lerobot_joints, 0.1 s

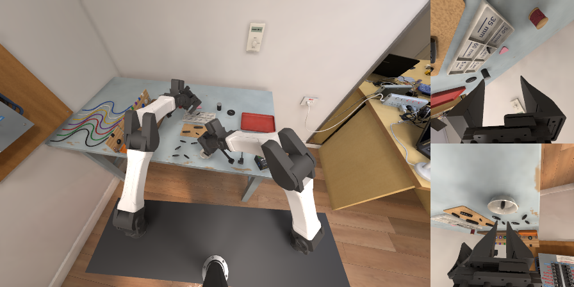R joints 43 38 93 7 81 -9, 439 78 64, 37 56 -74, -83 56 1, 19. L joints 7 57 53 17 77 -39, 722 209 123, 75 -32 -58, 61 69 40, 75. Camera 26 5 716, 58 4 -82, 7 -100 0
{"right_j1.pos": 42.7, "right_j2.pos": 37.6, "right_j3.pos": 93.3, "right_j4.pos": 7.4, "right_j5.pos": 80.8, "right_j6.pos": -9.5, "right_grip.pos": 26, "left_j1.pos": 6.8, "left_j2.pos": 56.7, "left_j3.pos": 53.4, "left_j4.pos": 16.6, "left_j5.pos": 76.9, "left_j6.pos": -39.4, "left_grip.pos": 100}

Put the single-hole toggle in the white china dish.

{"right_j1.pos": 42.2, "right_j2.pos": 30.6, "right_j3.pos": 94.8, "right_j4.pos": 11.7, "right_j5.pos": 80.7, "right_j6.pos": -9.5, "right_grip.pos": 26, "left_j1.pos": 6.8, "left_j2.pos": 56.7, "left_j3.pos": 53.4, "left_j4.pos": 16.6, "left_j5.pos": 76.9, "left_j6.pos": -39.4, "left_grip.pos": 100}
